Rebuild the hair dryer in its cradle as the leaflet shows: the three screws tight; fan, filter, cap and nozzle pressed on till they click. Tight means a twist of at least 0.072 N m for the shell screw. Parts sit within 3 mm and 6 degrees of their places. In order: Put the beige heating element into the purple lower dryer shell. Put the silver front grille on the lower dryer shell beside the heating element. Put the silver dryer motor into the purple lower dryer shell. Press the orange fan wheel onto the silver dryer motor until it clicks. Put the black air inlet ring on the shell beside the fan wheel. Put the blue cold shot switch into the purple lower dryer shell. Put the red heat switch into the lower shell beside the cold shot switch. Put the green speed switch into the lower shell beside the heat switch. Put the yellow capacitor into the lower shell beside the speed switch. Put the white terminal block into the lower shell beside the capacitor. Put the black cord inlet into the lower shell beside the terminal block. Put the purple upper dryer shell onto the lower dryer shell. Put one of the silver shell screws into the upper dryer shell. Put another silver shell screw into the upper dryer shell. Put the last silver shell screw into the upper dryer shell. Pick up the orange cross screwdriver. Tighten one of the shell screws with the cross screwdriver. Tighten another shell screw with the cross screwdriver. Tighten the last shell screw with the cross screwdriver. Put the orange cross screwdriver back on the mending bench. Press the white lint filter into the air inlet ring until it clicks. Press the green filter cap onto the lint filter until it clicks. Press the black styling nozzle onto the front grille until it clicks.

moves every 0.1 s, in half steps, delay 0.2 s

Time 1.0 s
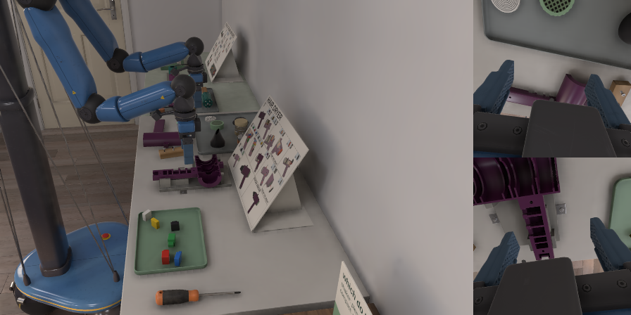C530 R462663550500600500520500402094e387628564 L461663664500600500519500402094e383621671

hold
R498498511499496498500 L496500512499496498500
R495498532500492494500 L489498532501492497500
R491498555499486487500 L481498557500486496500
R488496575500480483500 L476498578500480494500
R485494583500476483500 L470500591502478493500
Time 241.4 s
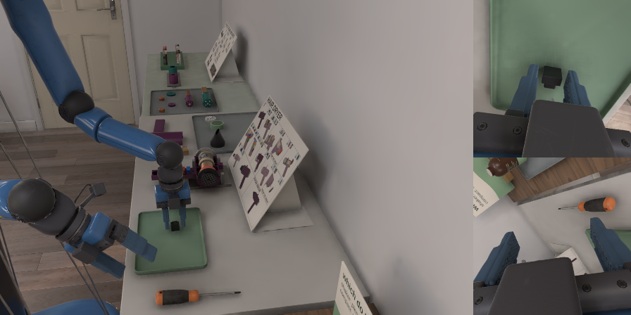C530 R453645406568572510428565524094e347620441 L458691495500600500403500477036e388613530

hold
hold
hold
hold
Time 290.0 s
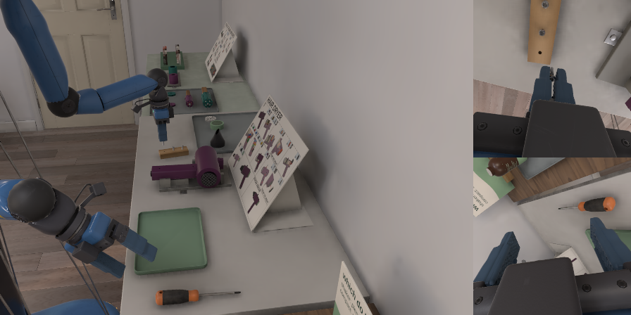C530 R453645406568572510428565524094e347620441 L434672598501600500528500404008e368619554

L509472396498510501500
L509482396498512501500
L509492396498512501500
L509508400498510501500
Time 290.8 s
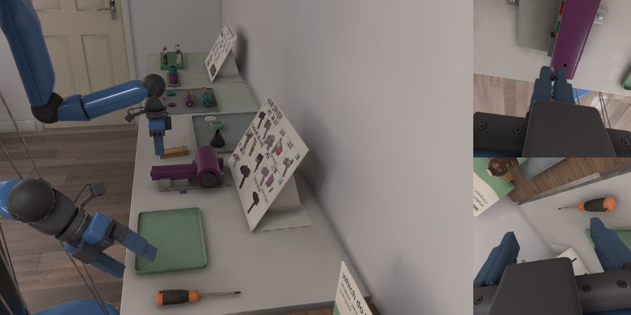C530 R453645406568572510428565524094e347620441 L438668558500600500514500401008e360620546

L499504496500502500500
hold
L500500500
hold
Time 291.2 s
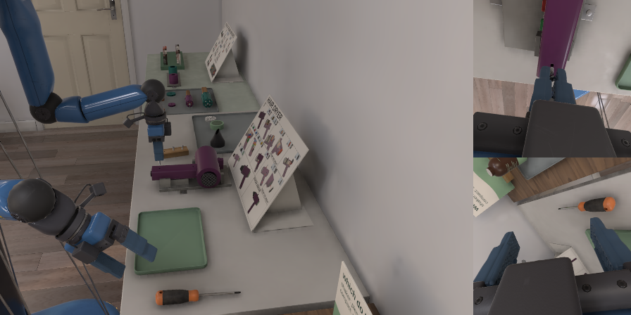C530 R453645406568572510428565524094e347620441 L438669556500600499512499401008e359620546

L499504498
L497510499502500499500
L497512499
L497510499
L498510501
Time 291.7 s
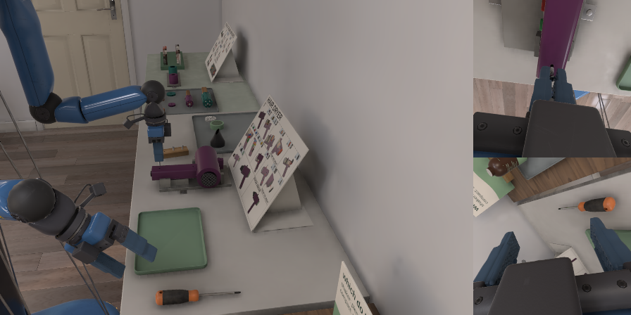C530 R453645406568572510428565524094e347620441 L438671555500600500512500401008e359620546

L500510500
L500510500
L500510500
L500512500
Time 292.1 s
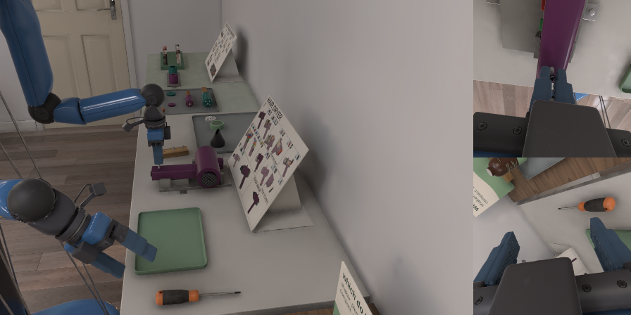C530 R453645406568572510428565524094e347620441 L438673555500600500512500401008e358620546

L500510500
L500510500
L500510500
L500510500
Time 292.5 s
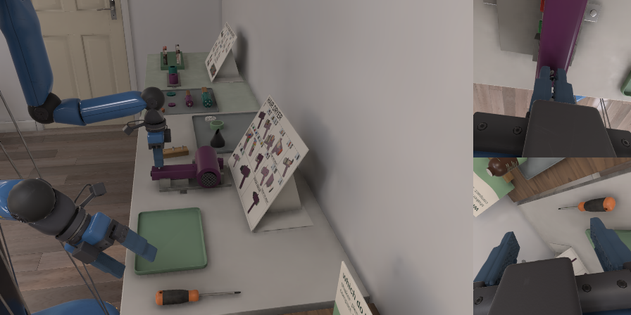C530 R453645406568572510428565524094e347620441 L438676555500600500512500401008e358620546

L500510500
hold
hold
hold
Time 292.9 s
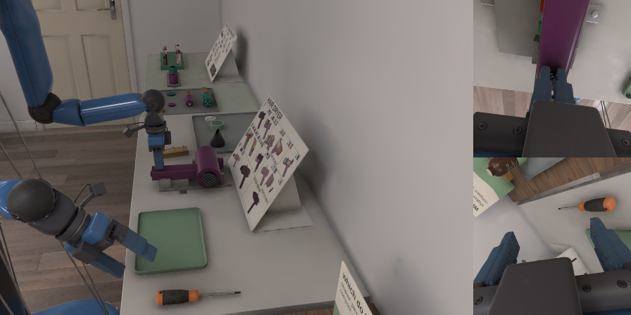C530 R453644406569572510428565524094e347620441 L438677555501600500512500401008e358620546

L500504500501500502500
L499504498
L500504500
hold
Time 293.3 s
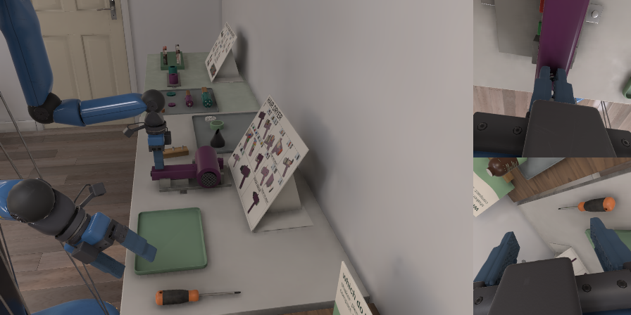C530 R453645406569572510428565524094e347620441 L438677555500600501512501401008e359620546

hold
L499504503
L498504501
hold
L499504498
hold
L501504497
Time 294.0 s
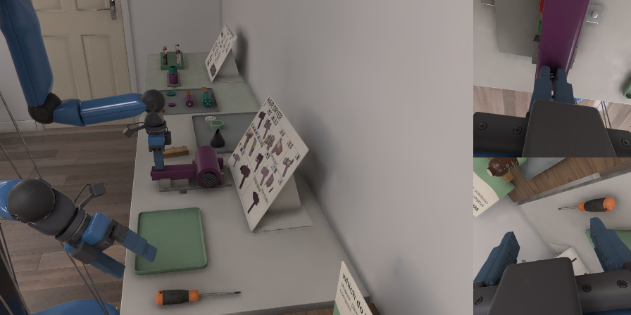C530 R453645406569572510428565524094e347620441 L438677555500600501512501401008e358620546

L502504499
hold
L501504504
hold
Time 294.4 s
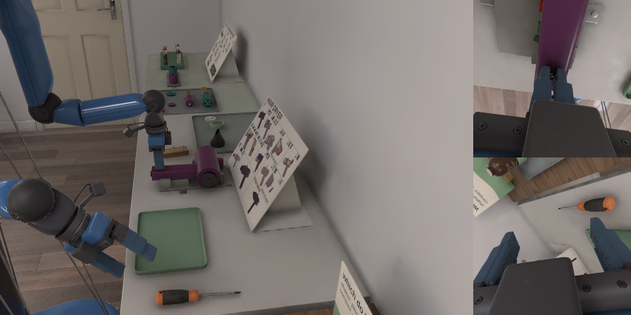C530 R453644406569572510428565524094e347620441 L438677555500600501512501401008e359620546

L500504504
L499504503
L496504501
hold
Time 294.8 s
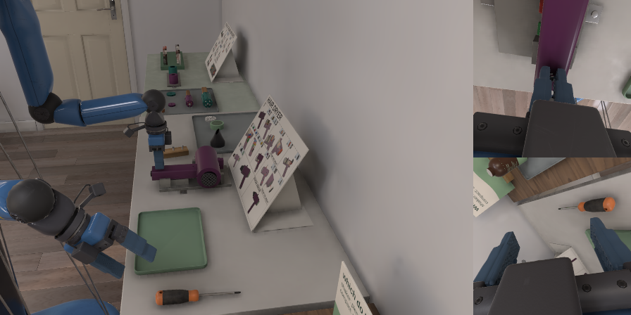C530 R453645406569572510428565524094e347620441 L438677555500600500512500401008e359620546

L496504500
L497504499
hold
hold
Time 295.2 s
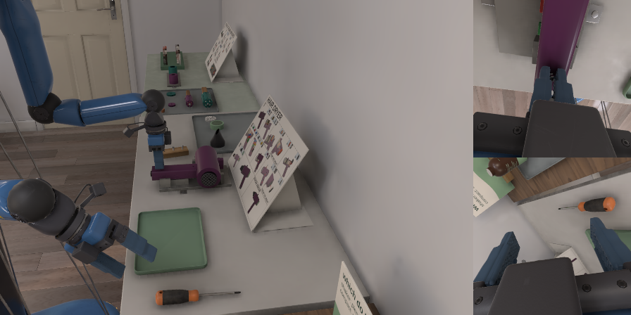C530 R453645406568572510428565524094e347620441 L438677555501600501512501401008e358620546

L500504500
hold
hold
hold
hold
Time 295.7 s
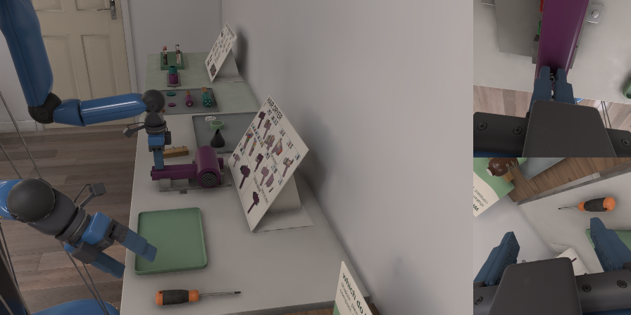C530 R453644406569572510428565524094e347620441 L438677555500600501512501401008e359620546

L500506500
hold
hold
L500500500
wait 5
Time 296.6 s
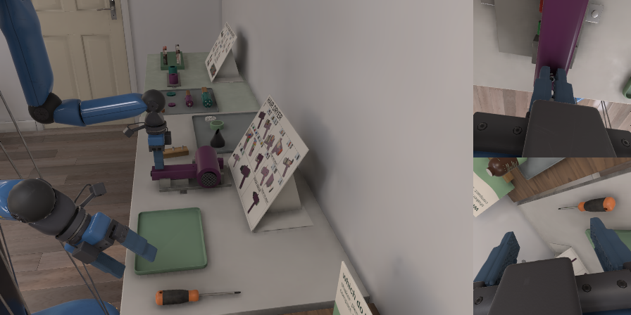C530 R453645406569572510428565524094e347620441 L438677555500600501512501401008e359620546

hold
hold
L500500500500500500515
L500500500500500500514
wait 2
L500496500
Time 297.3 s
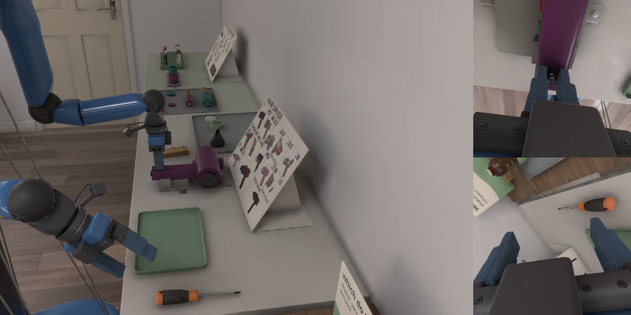C530 R453645406568572510428565524094e347620441 L438677555500600501512501401023e359620546

L500482500
L500470500
L500466500
L498468501
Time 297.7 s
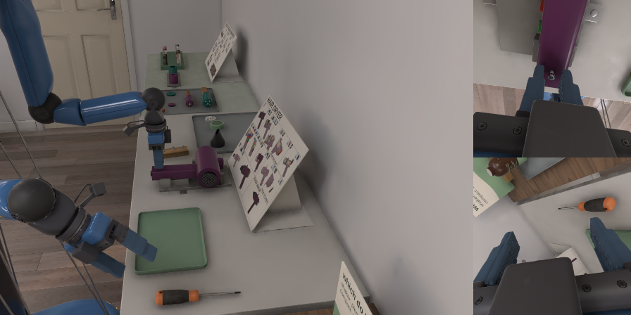C530 R453645406568572510428565524094e347620441 L438674555500600501512501401022e359620546

L500482500
L500494500
L500500500
hold
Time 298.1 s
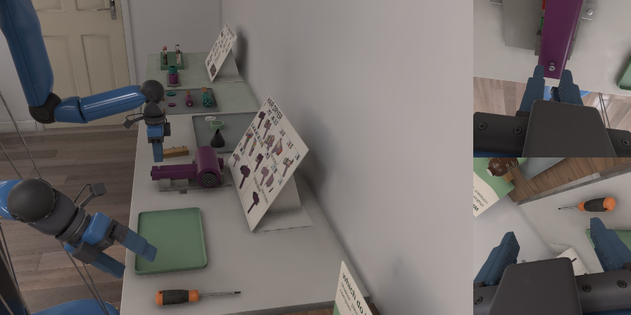C530 R453645406568572510428565524094e347620441 L438670555500600501512501401022e359620546

hold
hold
hold
hold
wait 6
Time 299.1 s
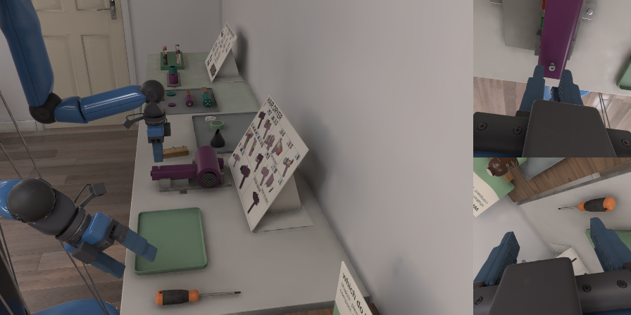C530 R453645406568572510428565524094e347620441 L438670555500600501512501401022e359620546

hold
hold
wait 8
L500504523500492500500
L502512549500482500500
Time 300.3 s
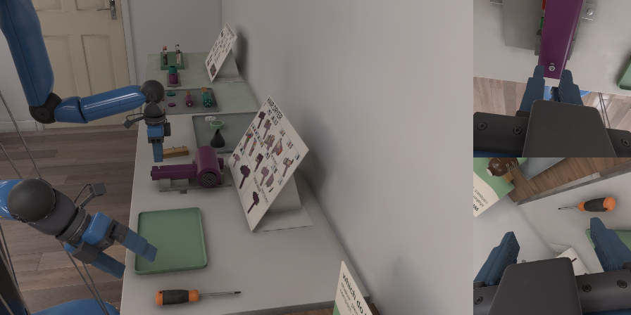C530 R453645406568572510428565524094e347620441 L438670555500600501512501401022e359620546

L505518573500472500500
L507522591500466500500
L507524602500462500500
L509524606500460500500
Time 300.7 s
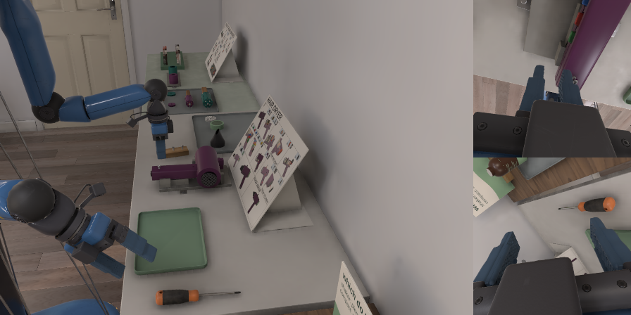C530 R453645406569572510428565524094e347620441 L439673570500600500531500405022e362620548

L509524606500460500500
L508524604502460499500
L506524600502462499500
L505520592502464499500
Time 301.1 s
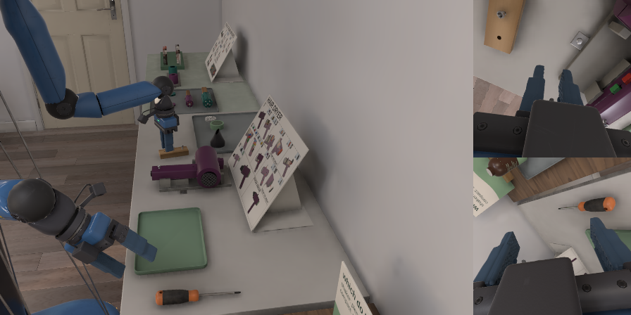C530 R453645406568572510428565524094e347620441 L441679593500600499558500419022e371619554

L504516571502472499500
L503510548502482499500
L503504525
hold
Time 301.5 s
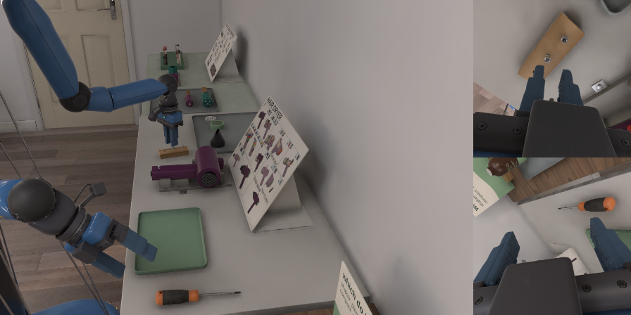C530 R453645406568572510428565524094e347620441 L441683609500600500574500432022e377616562

hold
L499498498500498500500
hold
hold
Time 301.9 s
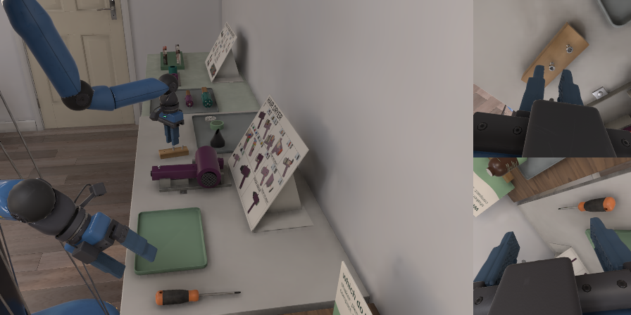C530 R453645406568572510428565524094e347620441 L441683610500600500575500433022e378616562

L500516500
L500530500
L500528500
L500518500
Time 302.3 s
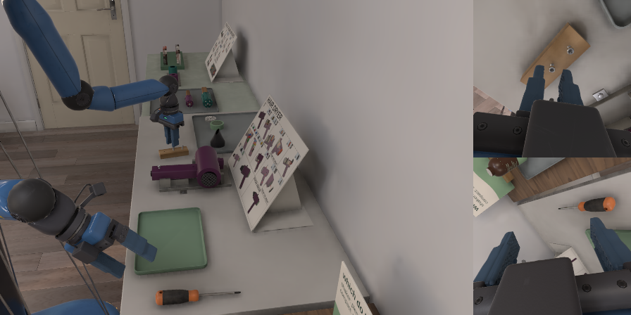C530 R453645406568572510428565524094e347620441 L441686610500600500575500434022e378616562

L500510500
hold
hold
hold
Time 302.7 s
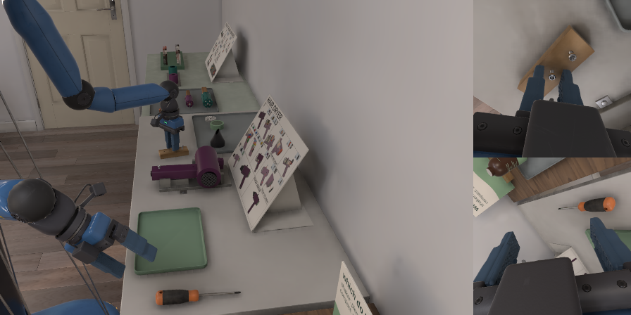C530 R453645406568572510428565524094e347620441 L441689610500600500575500434022e378616563

L500498500500500500478
hold
L500500500
hold
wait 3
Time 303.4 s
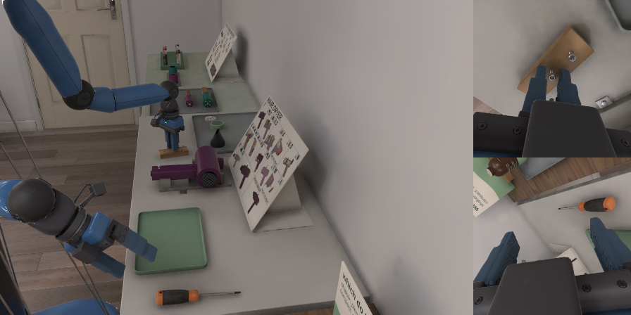C530 R453645406568572510428565524094e347620441 L441689610500600500575500434009e378616563

hold
L500488500
L501466497500502500500
L507450484500506500500
L519444461500516500500
